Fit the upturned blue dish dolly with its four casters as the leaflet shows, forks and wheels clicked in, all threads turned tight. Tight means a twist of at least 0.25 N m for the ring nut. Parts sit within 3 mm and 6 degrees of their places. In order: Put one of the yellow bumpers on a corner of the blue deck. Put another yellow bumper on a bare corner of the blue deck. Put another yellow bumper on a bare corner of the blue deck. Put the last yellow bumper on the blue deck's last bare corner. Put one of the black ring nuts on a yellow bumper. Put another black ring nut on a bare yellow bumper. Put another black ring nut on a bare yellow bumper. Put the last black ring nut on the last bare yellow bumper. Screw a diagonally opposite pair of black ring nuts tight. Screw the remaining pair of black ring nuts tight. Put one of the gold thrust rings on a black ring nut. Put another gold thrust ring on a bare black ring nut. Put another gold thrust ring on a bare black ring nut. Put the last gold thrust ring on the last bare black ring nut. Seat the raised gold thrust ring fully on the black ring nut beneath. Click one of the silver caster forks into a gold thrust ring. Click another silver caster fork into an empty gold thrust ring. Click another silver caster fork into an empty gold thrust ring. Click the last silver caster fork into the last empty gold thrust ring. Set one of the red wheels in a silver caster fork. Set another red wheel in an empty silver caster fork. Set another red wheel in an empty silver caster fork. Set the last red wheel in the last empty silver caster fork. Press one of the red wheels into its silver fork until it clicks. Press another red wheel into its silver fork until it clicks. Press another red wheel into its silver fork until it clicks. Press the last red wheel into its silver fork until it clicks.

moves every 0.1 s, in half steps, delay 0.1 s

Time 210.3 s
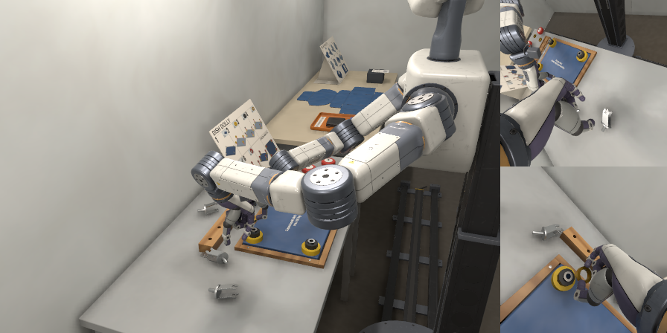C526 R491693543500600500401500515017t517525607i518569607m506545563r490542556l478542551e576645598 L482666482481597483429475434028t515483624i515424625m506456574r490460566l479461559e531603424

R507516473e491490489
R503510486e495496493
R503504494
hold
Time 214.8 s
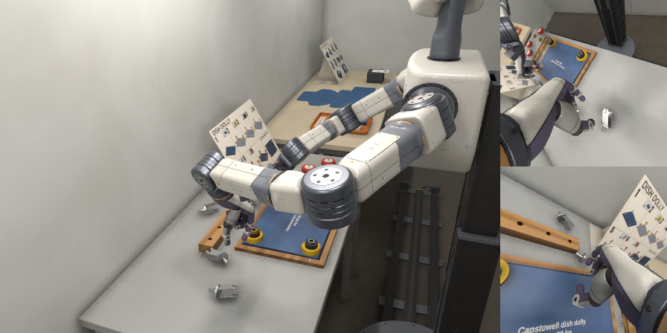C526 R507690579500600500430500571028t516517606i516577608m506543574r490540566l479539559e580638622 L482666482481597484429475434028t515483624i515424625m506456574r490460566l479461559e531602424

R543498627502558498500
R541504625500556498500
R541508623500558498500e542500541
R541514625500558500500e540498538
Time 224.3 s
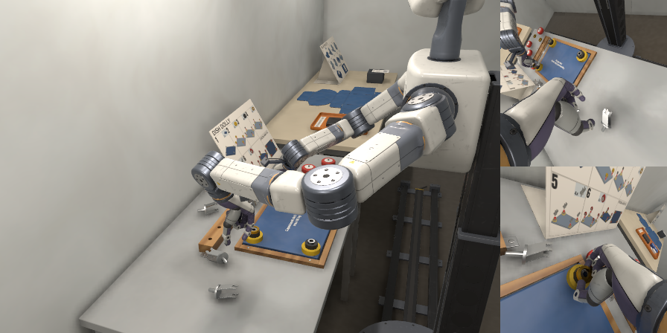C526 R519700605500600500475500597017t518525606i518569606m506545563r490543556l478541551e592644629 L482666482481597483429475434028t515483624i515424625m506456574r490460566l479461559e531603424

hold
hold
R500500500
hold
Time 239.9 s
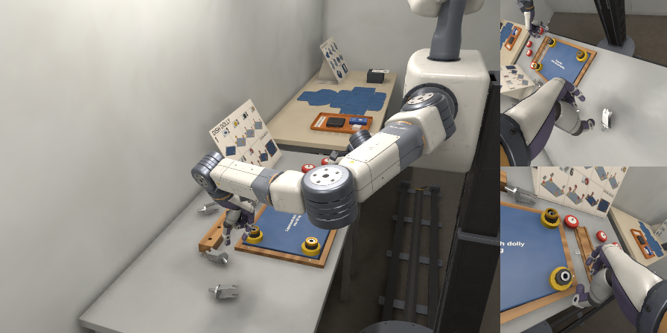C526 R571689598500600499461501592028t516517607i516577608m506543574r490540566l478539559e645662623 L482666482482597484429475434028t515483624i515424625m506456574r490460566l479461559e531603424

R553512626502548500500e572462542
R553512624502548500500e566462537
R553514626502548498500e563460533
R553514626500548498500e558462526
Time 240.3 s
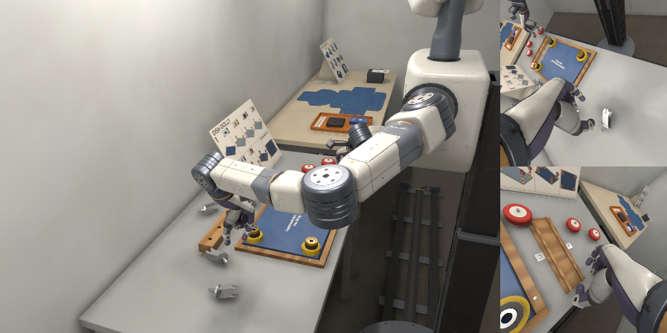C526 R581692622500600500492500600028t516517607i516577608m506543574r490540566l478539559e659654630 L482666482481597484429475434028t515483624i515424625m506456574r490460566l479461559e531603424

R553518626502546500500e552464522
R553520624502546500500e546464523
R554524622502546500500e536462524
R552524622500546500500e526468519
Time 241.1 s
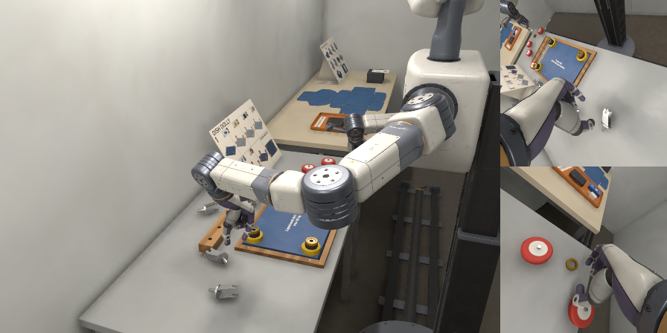C526 R599699664500600499545501589028t516517607i516577608m506543574r490540566l478539559e671644636 L482666482481597483429475434028t515483624i515424625m506456574r490460566l479461559e531603424

R513506530
R505502513500504500500
hold
hold
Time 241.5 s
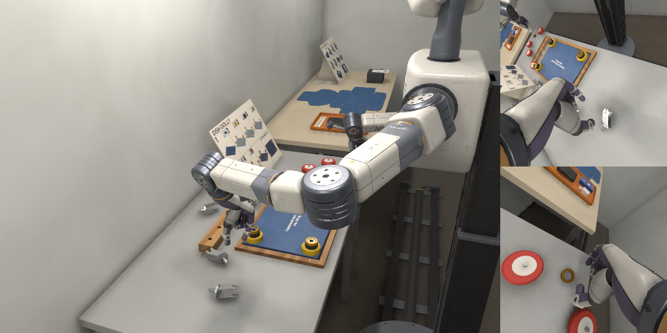C526 R602700669500600500551500586028t516517607i516577608m506543574r490540566l478539559e671644636 L482666482481597483429475434028t515483624i515424625m506456574r490460566l479461559e531603424

hold
R489522505
R479544510502500500500
R479556510
R485550506e481516494
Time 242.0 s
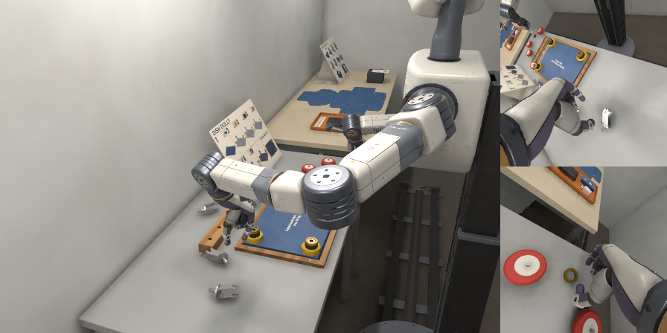C526 R599705670500600500551500586028t516517607i516577608m506543574r490540566l478539559e667647635 L482666482481597483429475434028t515483624i515424625m506456574r490460566l479461559e531603424

R494540503e488508495
R498530502
R500518500
hold
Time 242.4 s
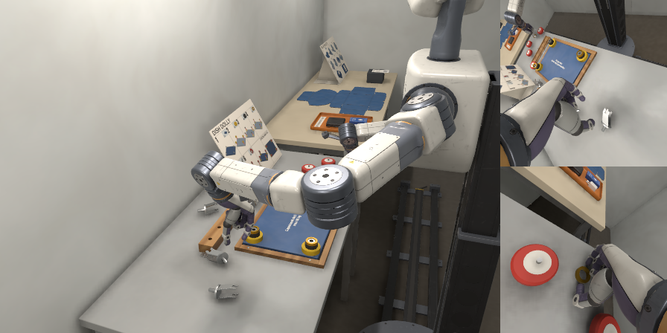C526 R598712671500600500551499586028t516517607i516577608m506543574r490540566l478539559e666648634 L482666482481597483429475434028t515483624i515424625m506456574r490460566l479461559e531602424

hold
Rt500506500i500494500
Rt500507500i500497500
Rt500504499i500496499m500500499r500500499l501500499
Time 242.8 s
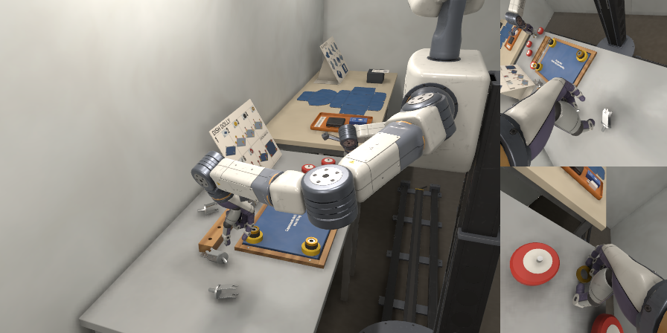C526 R598713671500600501551499586022t516521607i516573608m506543574r490540566l478539559e665649634 L482666482481597483429475434028t515483624i515424625m506456574r490460566l479461559e531602424

Rt501505498i501495498m500500497r500500497l501500497
Rt501505498i501494498
Rm500500497r500500497
Rt500505499i501495499m500500497r500500497l501500498
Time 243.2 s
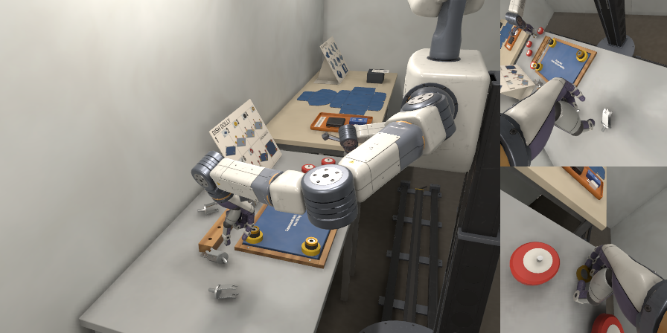C526 R598713671500600501551499586018t517524606i517571607m506543571r490540563l479539557e665649634 L482666482482597483429475434028t515483624i515424625m506456574r490460566l479461559e531602424

Rt500505499i501494499m500500497l501501498
Rt500506499m500500497r500500497l500501498
Ri501493498m500500497r500500497l500500498
R498484500t500507498m500500497l500500498
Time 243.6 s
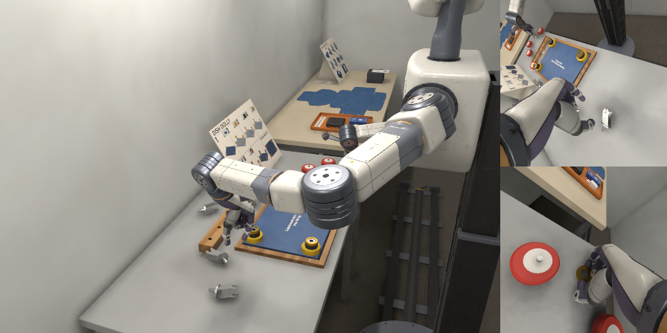C526 R598713671500600501551499586017t517525606i517571607m506543568r490540560l479540554e665649634 L482666482481597483429475434028t515483624i515424625m506456574r490460566l479461559e531602424

R498456498500498500500m500500497r500501498l500501498
R489440475500484500500
R474448437500464500500m500501498r499501499l500501499
R460466403500444500500e515484512
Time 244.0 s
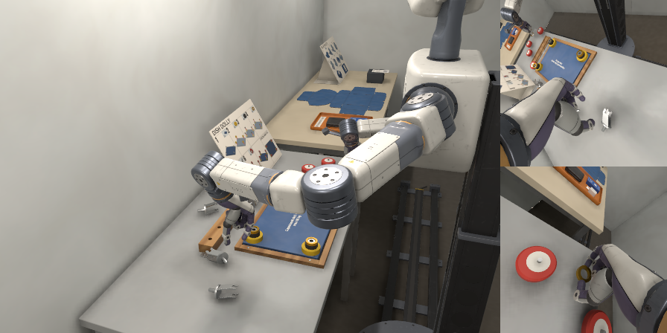C526 R596704666500600501542499591017t517525606i517571607m506544564r490541558l479541552e668646635 L482666482481597483429475434028t515483624i515424625m506456574r490460566l479461559e531602424

R453476389500434500500r500501499l500501499e509486511
R452480386500432500500e501490510
R452484384498434500500e493498505
R452484384498434502500m500501499r499501499e485504505
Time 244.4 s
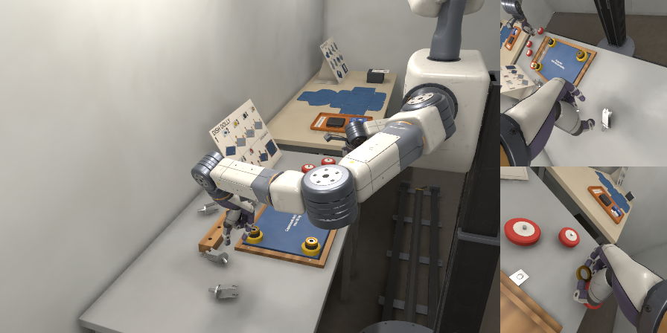C526 R588700647500600501505499600018t517525606i517571607m506544564r490542557l478542551e668644637 L482666482481597483429475434028t515483624i515424625m506456574r490460566l479461559e531603424

R452484386498434502500e482508502
R452482386500432502500e476512499
R452482386500432500500e468516497
R452482384500432500500e462520494
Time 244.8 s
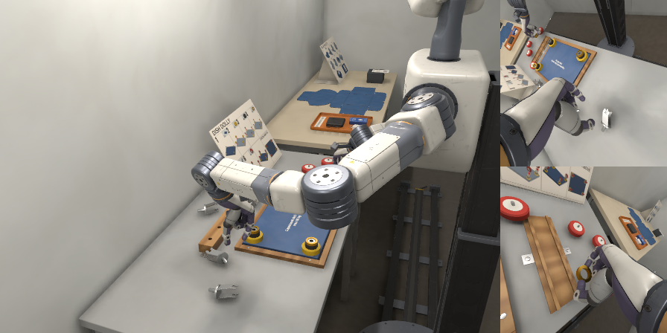C526 R578697626499600501462499593018t517525606i517571607m506545563r490542556l478542551e665646637 L482666482481597483429475434028t515483624i515424625m506456574r490460566l479461559e531603424

R452484386498434500500e459524492
R455484395498438502500e459522492
R459486407498446502500e459520492
R468488424500456502500
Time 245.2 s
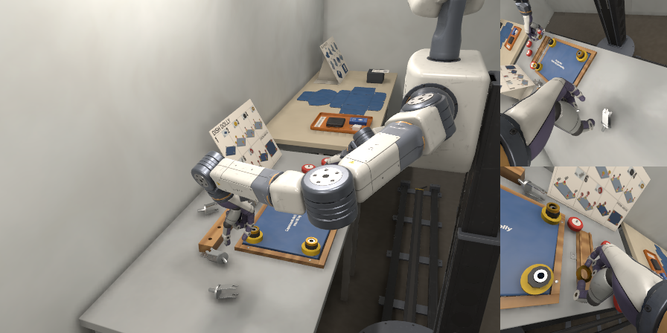C526 R569694604499600500427499568018t517525606i517571607m506545563r490542556l478542551e657651636 L482666482482597483429475434028t515483624i515424625m506456574r490460566l479461559e531603424

R474492441500466500500
R484494462500476500500
hold
hold
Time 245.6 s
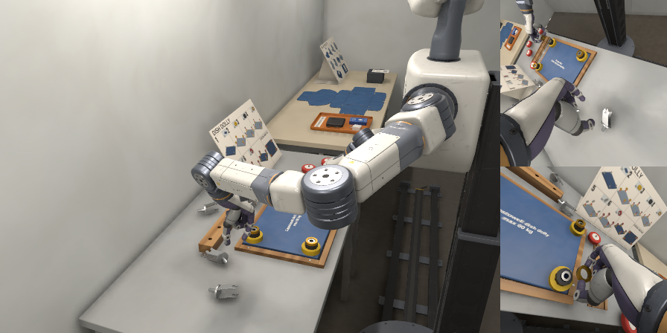C526 R565692594499600501414499551018t517525606i517571607m506545563r490542556l478542551e651654634 L482666482481597483429475434028t515483624i515424625m506456574r490460566l479461559e531603424

hold
hold
hold
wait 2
R498514482
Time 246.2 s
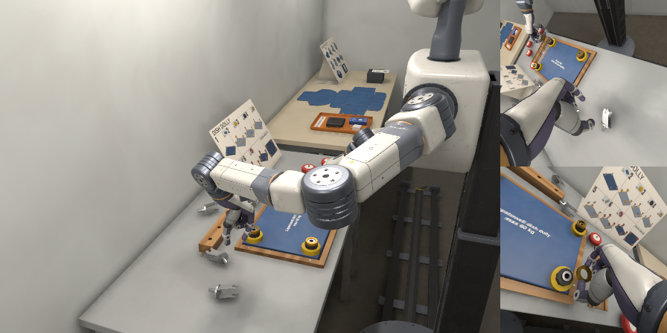C526 R565692594499600500414499551018t517525606i517571607m506545563r490542556l478542551e651653634 L482666482481597483429475434028t515483624i515424625m506456574r490460566l479461559e531603424

R496528465
R496532461
R497522470
R500512484
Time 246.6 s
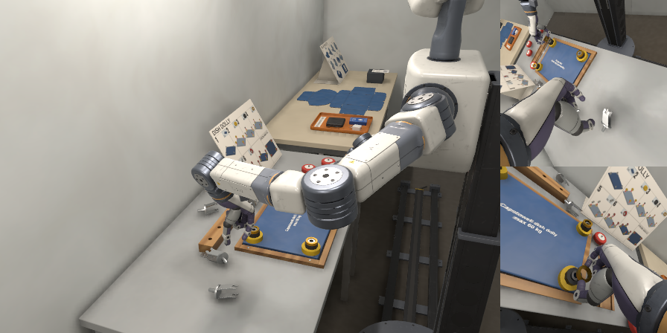C526 R564696589499600500414499551018t517525606i517571607m506545563r490542556l478542551e650657630 L482666482481597483429475434028t515483624i515424625m506456574r490460566l479461559e531603424

hold
R500502500
hold
hold
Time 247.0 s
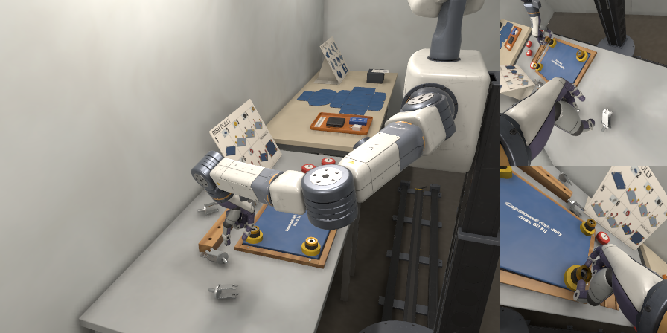C526 R564698587499600500414499551018t517525606i517571607m506545563r490542556l478542551e650658628 L482666482481597483429475434028t515483624i515424625m506456574r490460566l479461559e531603424

hold
R500504500
R500508500
R500512500
R500510500
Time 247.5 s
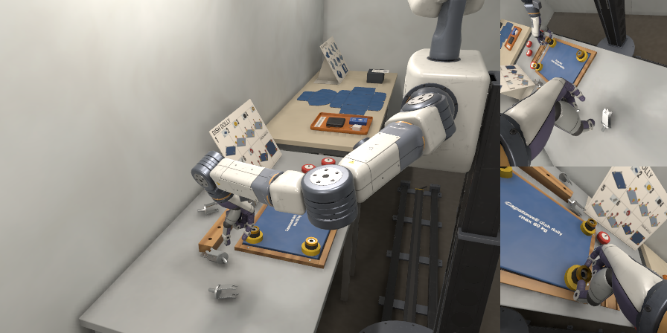C526 R564699587499600500414499551018t517525606i517571607m506545563r490542556l478542551e650658628 L482666482481597483429475434028t515483624i515424625m506456574r490460566l479461559e531603424

hold
hold
Rt500505499i501494498r500501500
Rt500502500i500498500
